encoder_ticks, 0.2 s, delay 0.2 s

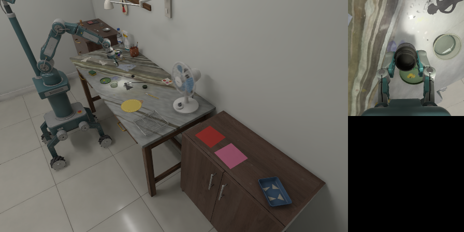R joints 24 29 94 -4 42 12, 551 -239 168, 22 -14 -97, -55 -84 0, 28. Base. Camera -68 -2005 1138, 43 61 -67, 81 -58 0
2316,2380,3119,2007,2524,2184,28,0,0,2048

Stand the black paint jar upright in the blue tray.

2317,2381,3119,2008,2524,2183,0,-2,-20,2048
